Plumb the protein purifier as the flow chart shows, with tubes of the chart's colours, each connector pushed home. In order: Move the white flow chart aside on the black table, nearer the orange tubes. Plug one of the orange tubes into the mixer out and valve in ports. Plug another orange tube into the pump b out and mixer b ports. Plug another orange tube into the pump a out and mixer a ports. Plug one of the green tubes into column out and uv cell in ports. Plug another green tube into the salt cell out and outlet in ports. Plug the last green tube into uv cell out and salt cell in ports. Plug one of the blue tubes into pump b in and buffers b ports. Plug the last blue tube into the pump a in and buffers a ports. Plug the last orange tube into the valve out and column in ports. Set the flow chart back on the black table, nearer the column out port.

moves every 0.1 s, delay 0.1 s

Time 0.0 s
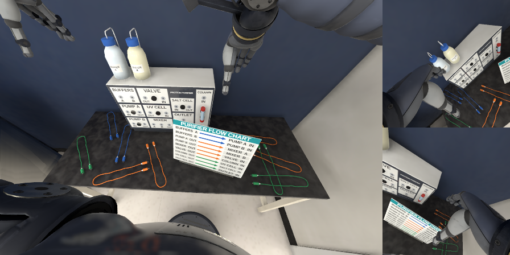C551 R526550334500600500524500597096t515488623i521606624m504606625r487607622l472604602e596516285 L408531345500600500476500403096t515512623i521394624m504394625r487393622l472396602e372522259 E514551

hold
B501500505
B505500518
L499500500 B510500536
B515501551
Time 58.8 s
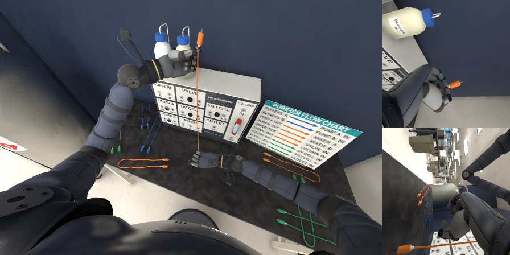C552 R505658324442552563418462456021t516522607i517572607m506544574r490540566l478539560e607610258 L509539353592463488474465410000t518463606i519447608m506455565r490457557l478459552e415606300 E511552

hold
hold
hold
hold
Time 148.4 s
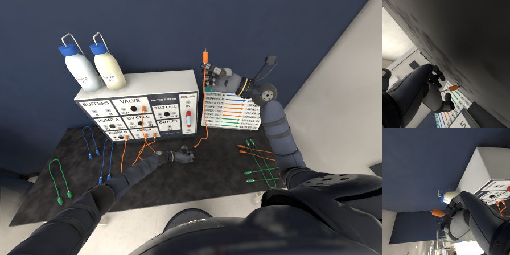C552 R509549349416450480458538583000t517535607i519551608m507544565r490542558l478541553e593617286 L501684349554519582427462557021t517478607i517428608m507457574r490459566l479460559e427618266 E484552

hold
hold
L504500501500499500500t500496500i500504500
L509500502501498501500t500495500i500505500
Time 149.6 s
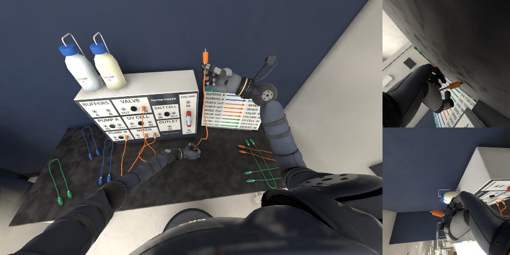C552 R509549349416450480458538583000t517535607i519551608m507544565r490542558l478541553e593617286 L510682354548517586424459551012t517473606i518436607m507456573r490460565l479461559e436618269 E484552

L500500500r500500501l500500501
Lt500501501
Lt500497501i500504501
Lt500496500
Lt500495500i500505500
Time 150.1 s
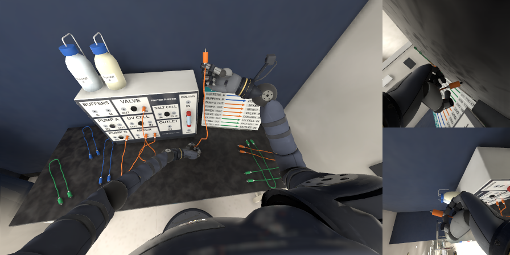C552 R509549349416450480458538583000t517535607i519551608m507544565r490542558l478541553e593617286 L511683354548517586424459551008t517470607i518437608m507456574r490460566l479461560e436618269 E484552

L500499500i501505500
Li501505500
Lt500498500i501505500
Lt500498500i500505500
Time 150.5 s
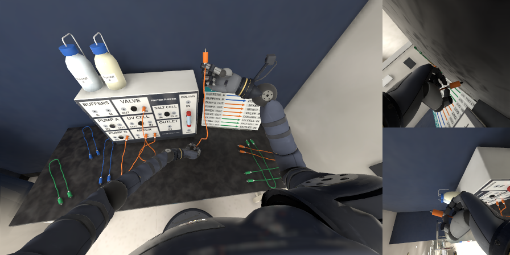C552 R509549349416450480458538583000t517535607i519551608m507544565r490542558l478541553e593617286 L511682355548517586424459551002t517466607i519443608m507456574r490460566l479461560e436618269 E484552

Lt500497500i500505500
Lt500497500i500505500
L500500500t500497500i501505499
Lt501499498i501503498
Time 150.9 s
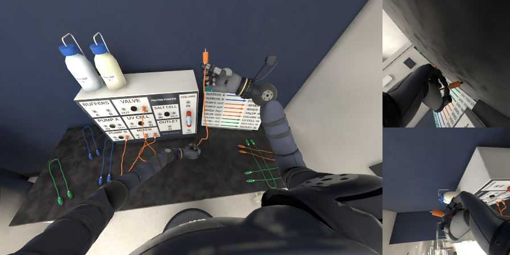C552 R509549349416450480458538583000t517535607i519551608m507544565r490542558l478541553e593617286 L511682355548517586424459551000t517464607i519447609m507456574r490460566l479461560e436618269 E484552

Lt501495497i501505496m500500498r500500498l500500498
L500500500t501493496i501507495m500500497r500500497l501500497
Lm500500497
Lm500500497r500500497l501499497
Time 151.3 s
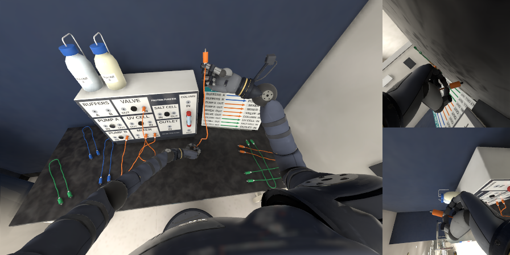C552 R509549349416450480458538583000t517535607i519551608m507544565r490542558l478541553e593617286 L511682355548517586424459551000t518464606i519448608m507456572r490460564l479461557e436618269 E484552

Lm500500497r500500497
Lm500500497l500500498
Lm500500497r500500497l500500498
hold
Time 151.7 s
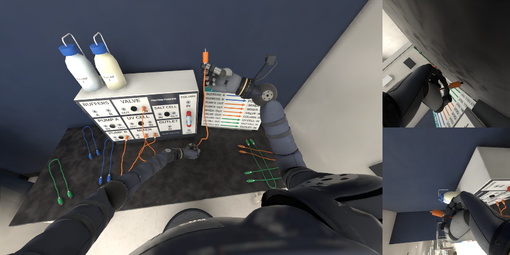C552 R509549349416450480458538583000t517535607i519551608m507544565r490542558l478541553e593617286 L511682355548517586424459551000t518464606i519448608m507456568r491460561l479460554e436618269 E484552

Lm500500497r500500497l500499498
L500499500
L500496500m500500497r499499498l500499498
L500492500
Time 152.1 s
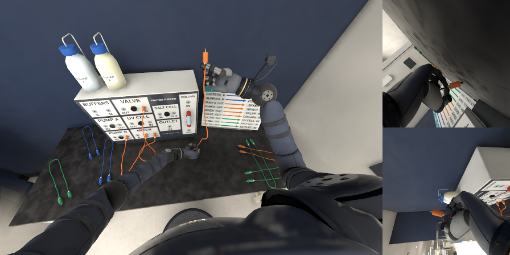C552 R509549349416450480458538583000t517535607i519551608m507544565r490542558l478541553e593617286 L511682355548517586424459551000t518464606i519448608m507456565r490460558l479459552e436618269 E484552

hold
Lt500496499i501504498m500499499r500499499l500499499
L500500499m499499500r500498500l500499500
Lm499500501r500499500l500500501
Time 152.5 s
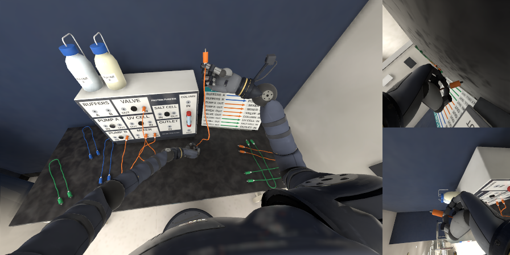C552 R509549349416450480458538583000t517535607i519551608m507544565r490542558l478541553e593617286 L511680355548517586424459551000t518464607i519448608m507455563r490458557l478458551e434617270 E484552

Lt500496498
hold
R499504498497500499500 L500495500
R498511496493500497500 L500487500
R497523493488499495500 L499475500501500501500
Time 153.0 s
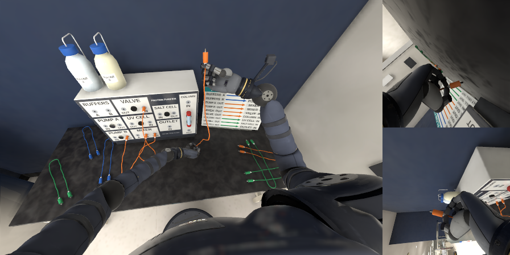C552 R509551348415450482459541581000t517535607i519551608m507544565r490542558l478541553e595616285 L511679354548517586424459551000t518464607i519448608m506456564r490458557l478459552e432616270 E484552

R495534490484499494500 L499464500503501501500
R493545486480499492500 L498465497512503505500r500500501
R492552483477498491500e514500477 L495476494523505511500t501495498i501506497
R492556482476498491500e512499479 L488482489530506514500m500499499r500499499l501500499
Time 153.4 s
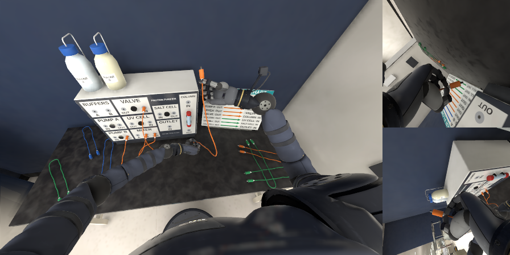C552 R506567344410456493463564567000t517535607i519551608m507544565r490542558l478541553e602615276 L510665354550510586428449547000t518464607i519448608m506456564r490458558l478459552e420612271 E484552

R490556482475497490500m500501499r499500499e511497484 L480481484532507516500t500495497
R490555482475496490500t500507497i501494497l500501499e509496490 L469475480532506517500t500494497l500500499
R490553483476496491500t501507496i502493496m500501498r500501498 L461469477530506517500i500506496
R492547486479496492500t501508496i502492495 L456465476525506515500t501493496i501507495
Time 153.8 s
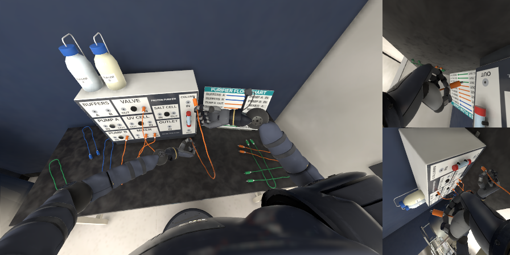C552 R502592337405468503471588537000t517535607i519551608m507545564r490542557l478541552e605615270 L500655346559484579449417521000t518464607i520448608m506455563r490457557l478459551e403607265 E484552

R494540489482496492500t501509495 L454461477521505514500t501492496i502508495r500500499
R496531492486496494500l501500499 L453459479517505513500t501491496
R497522494491497496500t501508497 L453459481514505512500
R498512496495499497500t501507497i501494496 L452459483512505511500m500500499
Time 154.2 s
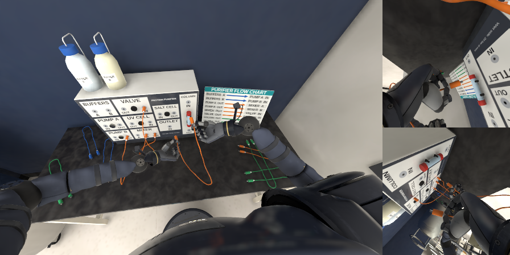C552 R500608332402478504479597513000t517536606i519551608m507545563r490543556l478542551e606614271 L480638336569476568469405498000t518463606i519449608m506455563r490457556l478459551e382586259 E484552

Rt501504498i501496497 L450459486510504511500
Rm500500501l500500501 L449459492509504510500
Rr500500501 L450461498508505510500
Rm500499502 L454467503506504508500
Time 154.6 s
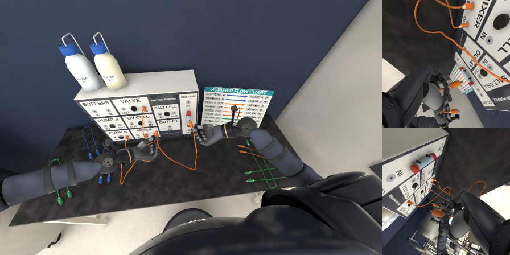C552 R500610332402480504481598510000t517535606i519552608m507545563r490543556l478542551e606614271 L459621331577478560484402485000t518463606i519449608m506455562r490457556l478459551e369575241 E484552

Rr500499501 L461472508504502504500
L470481512502501501500
L479488513t500493497i501507496
L489493509t500494497i501506496
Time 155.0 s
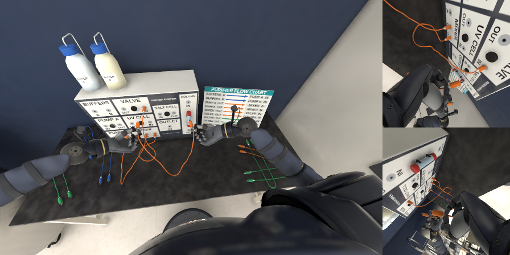C552 R500610332402480504481598510000t517535606i519552608m507544565r490542557l478542552e606614271 L444611334580480557489402481000t518463607i519449608m506455562r490457556l478459551e368575233 E484552

Lt500496498i501504497m500500501
Lr500500501l501500501
Li501505497m500500502
R500500500 Lr500500501
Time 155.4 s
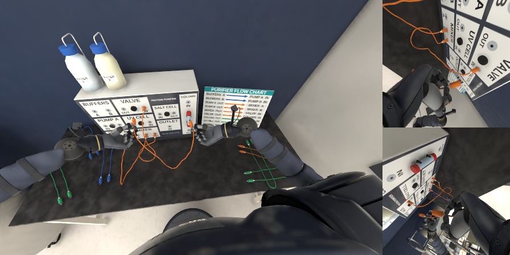C552 R500610332402480504481598510000t517535606i519552608m507544565r490542558l478542552e606614271 L442610336580480557489402481000t518463607i519448608m506455563r490457556l478459551e368575233 E484552

B500500501
B500500511
B500500527
R499500499 B500500541
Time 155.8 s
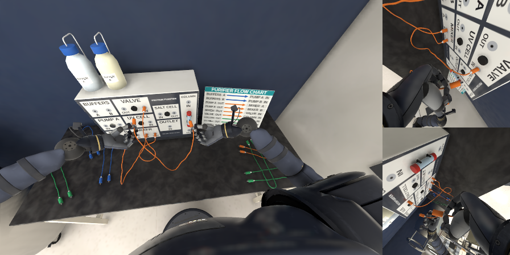C552 R499610332402480504481598510000t517535606i519552608m507544565r490542558l478542552e604614272 L442610335580480557489402481000t518463607i519448608m506455564r490457557l478459552e367575231 E484552

R497500499500499500500 L497500499 B500500542
B500500530
L500500500
R504500500 L504499501
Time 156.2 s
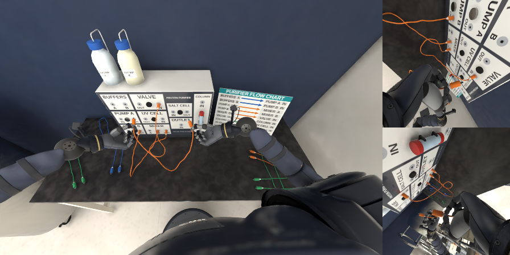C552 R499610332402480503481598510000t517535606i519552608m507544565r490542558l478542552e606614272 L442610336580480557489403481000t518463607i519448608m506455564r490457557l478459552e369575233 E484552

hold
hold
hold
hold
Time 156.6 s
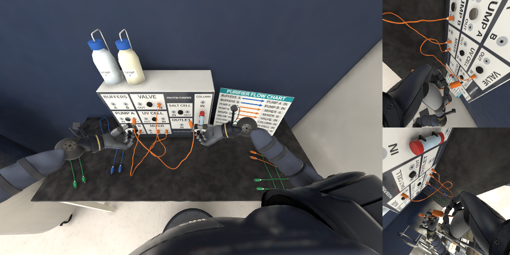C552 R499610332402480503480598510000t517535606i519552608m507544565r490542558l478542552e605614271 L442609336580480557489402481000t518463607i519448608m506455564r490457557l478459552e367575233 E484552

hold
hold
hold
hold
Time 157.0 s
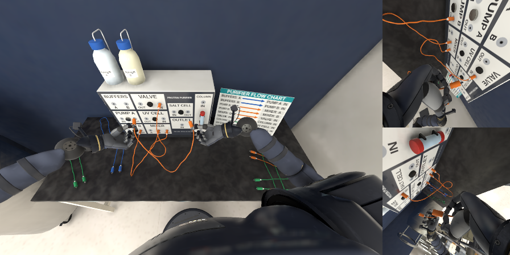C552 R500610332402480503481598510000t517535606i519552608m507544565r490542558l478542552e606614271 L442610336580480557489403481000t518463607i519448608m506455564r490457557l478459552e368575233 E484552

hold
hold
hold
hold
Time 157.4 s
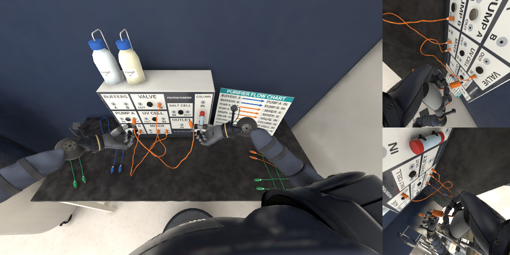C552 R500610332402480503481598510000t517535606i519552608m507544565r490542558l478542552e606614271 L442610336580480557489403481000t518463607i519448608m506455564r490457557l478459552e368575233 E484552

hold
hold
hold
hold
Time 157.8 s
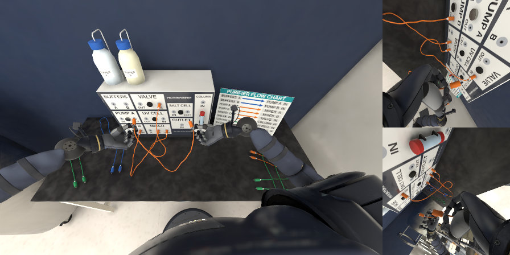C552 R500610332402480503481598510000t517535606i519552608m507544565r490542558l478542552e606614271 L442610336580480557489402481000t518463607i519448608m506455564r490457557l478459552e368575233 E484552

hold
hold
hold
hold
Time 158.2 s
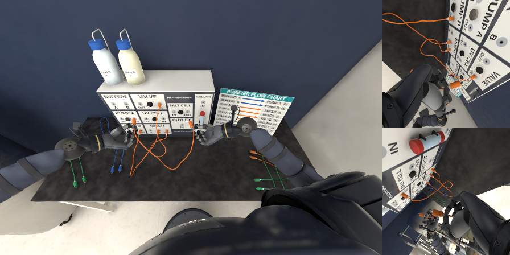C552 R500610332402480503481598510000t517535606i519552608m507544565r490542558l478542552e606614271 L442610336580480557489402481000t518463607i519448608m506455564r490457557l478459552e368575233 E484552

hold
hold
hold
hold
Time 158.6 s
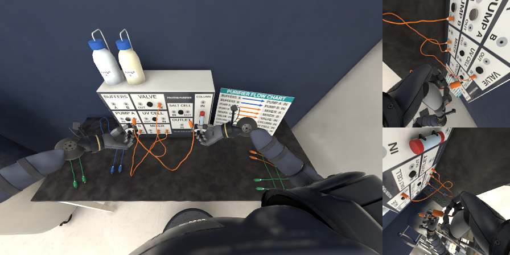C552 R500610332402480503481598510000t517535606i519552608m507544565r490542558l478542552e606614271 L442610336580480557489402481000t518463607i519448608m506455564r490457557l478459552e368575233 E484552

hold
R504505498496501504500
R510511495492501508500
R523520490487501511500
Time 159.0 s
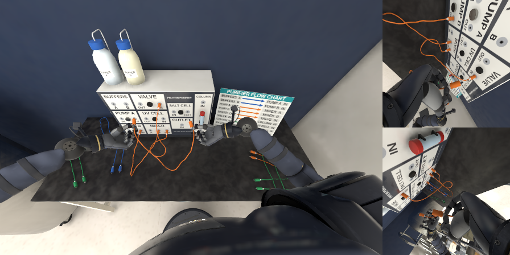C552 R501611331403477505477597506000t517535606i519552608m507544565r490542558l478542552e606615267 L442610336580480557489402481000t518463607i519448608m506455564r490457557l478459552e368575233 E484552

R535526485484501513500
R548525482481501513500e509497455
R554518483478501512500t501505498i501495497l501499501
R547502491477502505500t501506498i501494497m500501499
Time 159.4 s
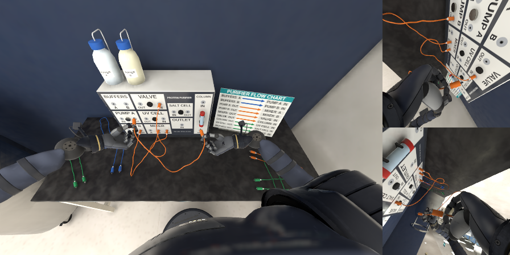C552 R518620326409462515460590482000t517535606i519552608m507544565r490542558l478542552e611613250 L442609336580480557489403481000t518463607i519448608m506455564r490457557l478459552e368575233 E484552

R531489502478504497500t501507497r499501499l500500499
R494493514486505492500i501493496m500501498
R460505522496506490500
R444515524502506490500r500500499
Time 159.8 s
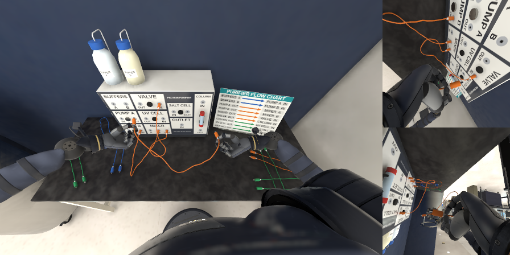C552 R523620329409472529462585463000t517536607i519551608m507545563r490543557l478541551e615607257 L442609336580480557489402481000t518463607i519448608m506455564r490457557l478459552e367575233 E484552

R441520521503505491500t502508496i502492495
R442524519504505492500t502509496e464526532
R444526518504505493500e456529527
R444527517504504494500
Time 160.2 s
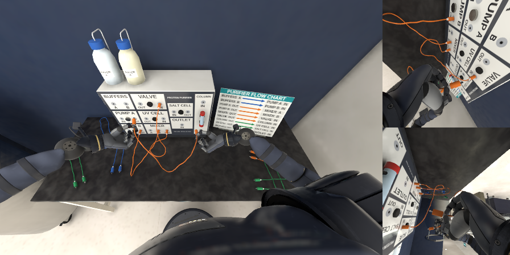C552 R499629337408482535470590470000t517536606i519551608m507545563r490543556l478541551e602618270 L442610336580480557489402481000t518463607i519448608m506455564r490457557l478459552e368575233 E484552

R443528517504504494500 L500501500
R442529518504504494500 L495505504499501503500
R443530517505503494500 L490511507497501507500
R444531516505503495500 L485519513496501512500
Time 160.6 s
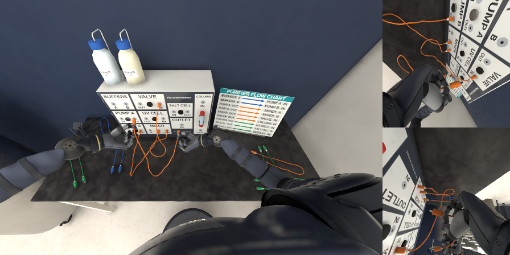C552 R475642345409486539476594476000t517536606i519551608m507545563r490543556l478541551e580627277 L441611337581483557492402482000t518463607i519448608m506455564r490457557l478459552e368574235 E484552

R444532516504503495500 L480526518494502516500
R444532516504503495500 L474531522491503520500r500501501
R445532516504503495500 L470535525489504524500t500495497i501506496r499500500
R448531514503502496500 L469536526489504525500t501494497i502507496m500500499
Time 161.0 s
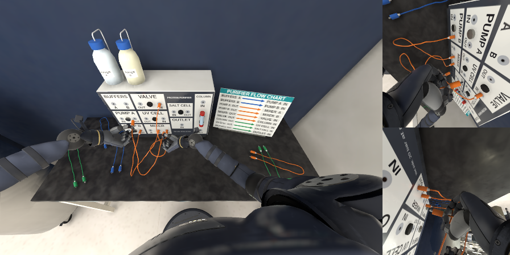C552 R452655352410489543480597483000t517536606i519551608m507545563r490543556l478541551e555629282 L431624344584510554516402492000t518463607i519448608m506455564r490458558l479459552e370571246 E484552

R453529512503501498500e449489517 L471534525489504523500t501493497r500499499l500500499
R462523510502501499500e458486517 L478528524491504519500t501492496i501508495
R471517509e468485518 L486521523493503514500i499509495r500500499
R482509510500500499500e479486519 L496513520496501508500
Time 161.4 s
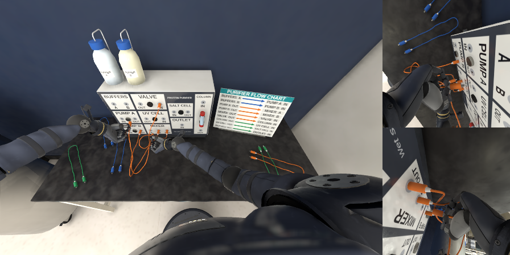C552 R434667357411490544482597487000t517536606i519551608m507545563r490543556l478541551e538625289 L420639354579542544545411504000t517463606i523449608m506455563r490457557l478459551e377571261 E484552

R491502512t501507496e489487519 L503506516498500504500r500500499
R496499508t501507497i501493496 L504502509i501507495m500500499
Rt501504498i501496497 Lt501495498i501505497
Rm500499501r500500501 Lt501496498i501504497m500500501
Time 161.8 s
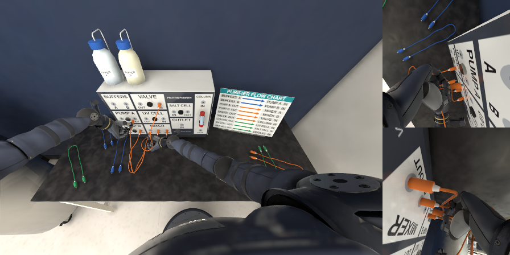C552 R430668360411490544483598487000t517536606i519551608m507545563r490543556l478541551e534621293 L420642360577548543550414506000t517463606i519450608m506455563r490457556l478459551e380571266 E484552

Rl501500501 Lr500500501l500500501
Rm500499502 Lm500500502
Ll501500501
L501502501500499500500
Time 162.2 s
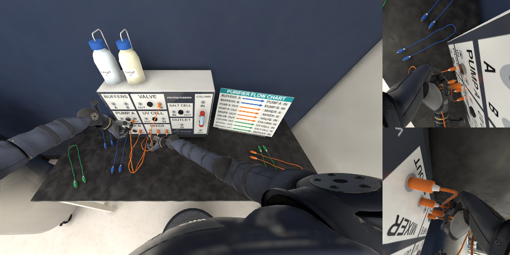C552 R430668360411490544483598487000t517536606i519552608m507544564r490543557l479541552e534621294 L420642360577547543550414506000t517463606i519449608m506455564r490457557l478459552e380571266 E484552

L502504501498497500500
L502505501497496500500
L502505503497496500500
L502504503498497500500
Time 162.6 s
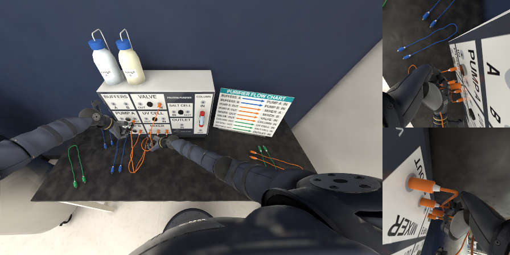C552 R430668360411490544483598487000t517536606i519552608m507544565r490543557l479541552e534621294 L420643361575549545550414511000t517463606i519449608m506455564r490457557l479459552e382571268 E484552

L501502501
hold
hold
hold
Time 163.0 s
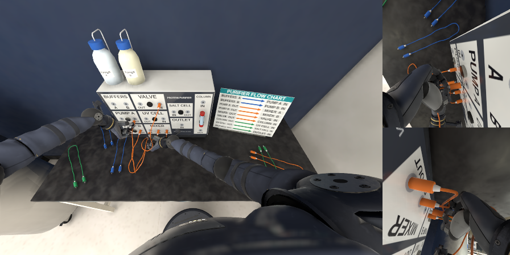C552 R430668360411490544483598487000t517536606i519552608m507544565r490543557l479541552e534621294 L421644361574549546549414513000t517463606i519449608m506455564r490457557l479459552e382572268 E484552

hold
L500499502
L500499504
L500499505
hold
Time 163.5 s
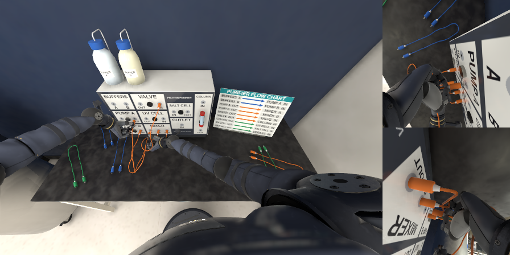C552 R430668360411490544483598487000t517536606i519552608m507544565r490543557l479541552e534621294 L421644362574549546549414513000t517463606i519449608m506455564r490457557l479459552e383572269 E484552

L501500502
L500498502
L499495502
L499494501t502495498i501506497
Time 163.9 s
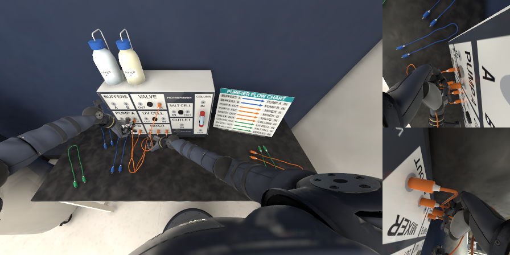C552 R430668360411490544483598487000t517536606i519552608m507544565r490543557l479541552e534621294 L421644363574549545549414513000t516463606i519449608m506455565r490457557l479459552e383572270 E484552

L500494502t502494497i501506496m500500499
L500496504t502493497i501507496r500500499l500500499
L501497509i502508495
L502497517t502492496m500500499
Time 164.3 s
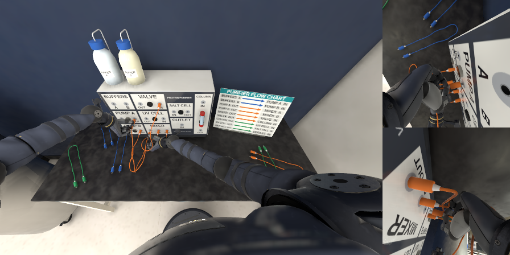C552 R430668361411490544483598487000t517536606i519552608m507544565r490543557l479541552e534621294 L420642364574549545549414513000t516463606i519449608m506455564r490457557l479459551e384571270 E484552

L503496523i502509495
L502497521t504491496
L501497516
R500502504 L502496511t505492497
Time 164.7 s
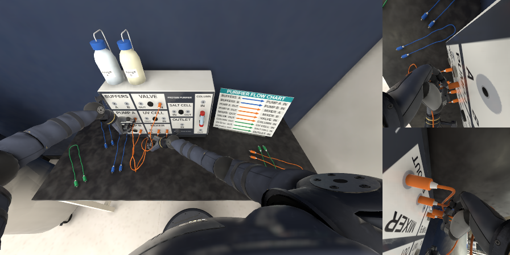C552 R430668361411490544483598487000t517536606i519552608m507544565r490543557l479541552e534621296 L421642368574550545549414514000t513462605i519448608m506455563r490457556l478459551e387572275 E484552

R501502505 L503497506
L502499500
R501501502 L501500494
R500500500 L500500494
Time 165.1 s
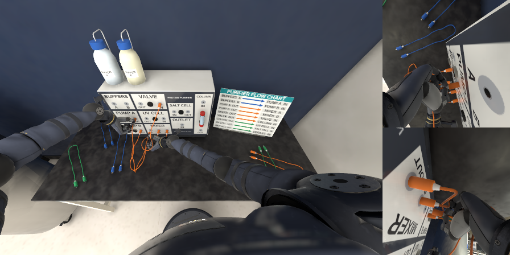C552 R431668361411490544483598487000t517536606i519552608m507544565r490543557l479541552e535621294 L421642366574549546549414513000t514462606i519449608m506455563r490457556l478459551e384571271 E484552

hold
hold
R499499499 L500499498
hold
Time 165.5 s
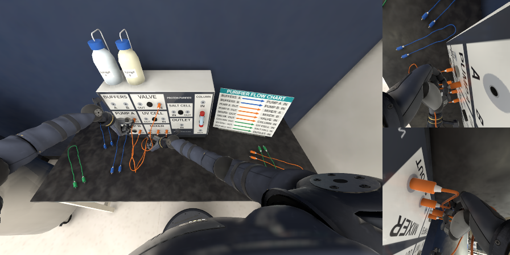C552 R430668360411490544483598487000t517536606i519552608m507544565r490543557l479541552e534621294 L420642365574549546549414513000t516462606i519450608m506455563r490457556l478459551e384571270 E484552

R502500502502499500500
R505500505503499500500
R504500506 Li502508494
R502500505e500496507 L500500498
